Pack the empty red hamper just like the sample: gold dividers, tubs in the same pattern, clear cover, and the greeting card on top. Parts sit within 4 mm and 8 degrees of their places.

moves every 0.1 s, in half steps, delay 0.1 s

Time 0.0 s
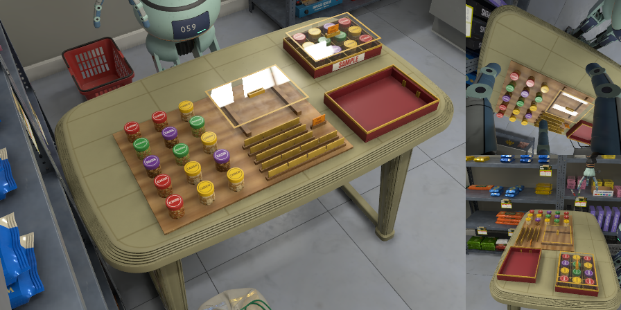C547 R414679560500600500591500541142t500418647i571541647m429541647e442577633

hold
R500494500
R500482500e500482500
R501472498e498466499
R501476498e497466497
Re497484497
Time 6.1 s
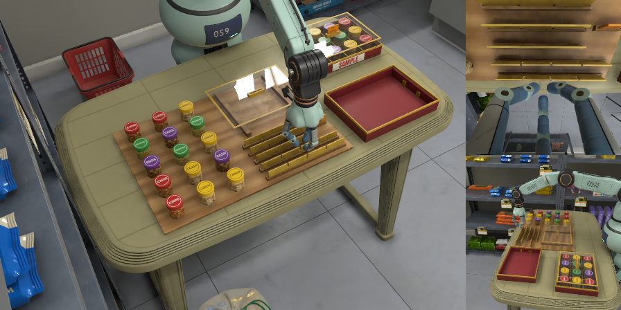C547 R536738482500600500600500497015t500484646i514508646m486508646e505645558

R502528500
R500516502
hold
hold
hold
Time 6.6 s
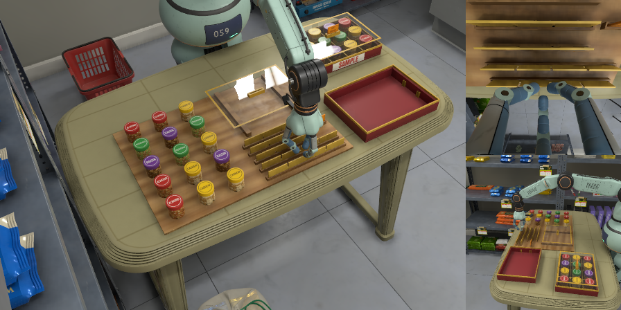C547 R536744483500600500600500497015t500484646i514508646m486508646e506649557

hold
R498516500502502500500
R498532500
R498536500
R500528500
R500518500
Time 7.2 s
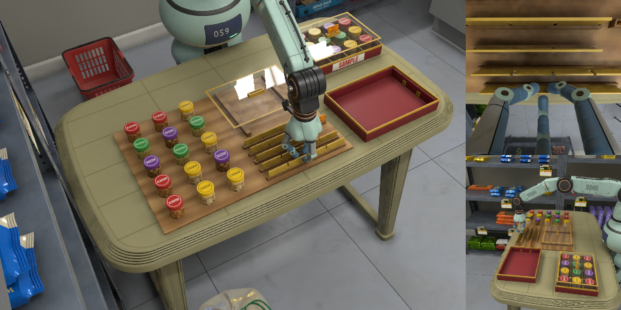C547 R535751483500600501600500496015t500484646i514508646m486508646e506655557

hold
hold
Rt500504500i497498500m503498500
hold
Rt500505500i496498500m504498500
Rt500505500i496498500m504498500
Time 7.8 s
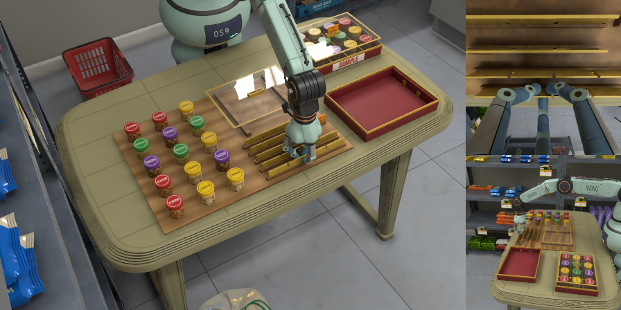C547 R536751483500600501600500496009t500488646i511506646m489506646e506655557

Rt500504500i496498500m504498500
Rt500501500i496498500m499500500
Rt500499500i496498500m499500500
Ri495497500
Rt500507497i492496495m510495495
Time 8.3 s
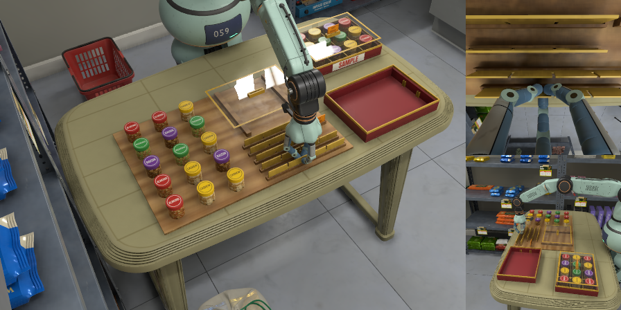C547 R536751483500600501600500496005t500490647i507504647m489506647e506655557

Rt500520489i478488482m525486483
Rt500529480i468482467m536480468
Rt500530477i466481463m537479463
Ri466481464m536479464
Rt500528478
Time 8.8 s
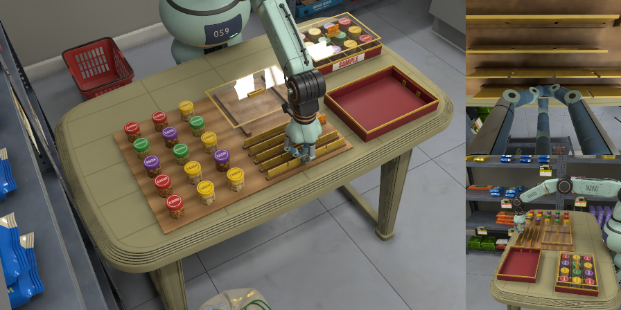C547 R536751483500600501600500496000t500494645i505502645m492505646e506655557

hold
R500498500
R500478500
R505458503
R523448519
R546450536
R568468549
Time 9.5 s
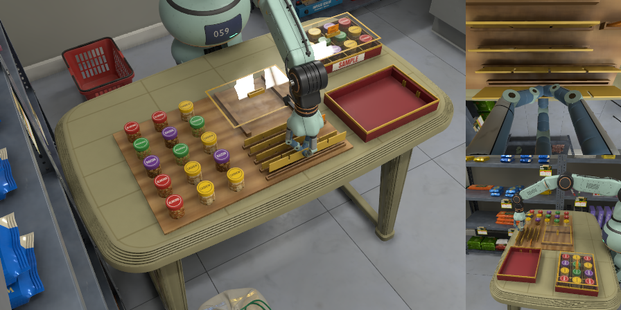C547 R539742485500600500600500496000t500494645i505502645m492505646e508644559

R579488558
R584498563
R584500563500500500500
R584500561
R584500563
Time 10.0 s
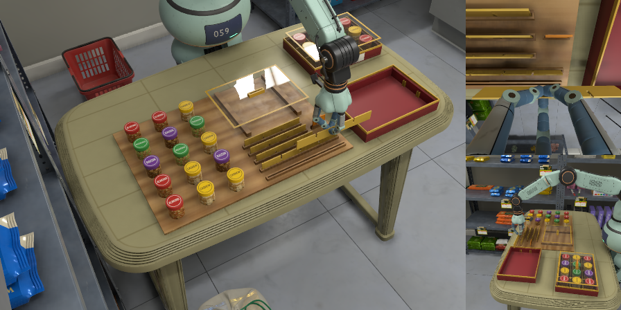C547 R561740501500600500600500496000t500494645i505502645m492505646e520638567

R584500563
R584500561
R584500561
R584500563
R581500560
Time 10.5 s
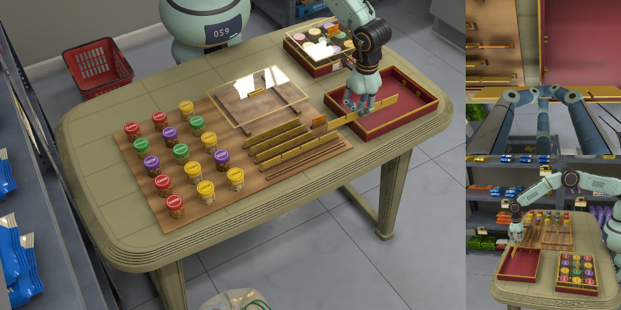C547 R584740518500600500600500496000t500494645i505502645m492505646e532639576

R575500553
R561500546
R548502535
R533506525
R520512513
